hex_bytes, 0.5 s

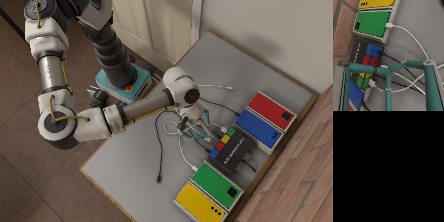R 91 943 245, 34 84 -42, -51 55 67, 0, tips 0 -2 164, 8 1 167, -7 4 166. Camera 955, -6 93 36, 100 6 0

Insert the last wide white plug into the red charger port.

7D57628B77AE8AA923FFF800800800800800800800800800
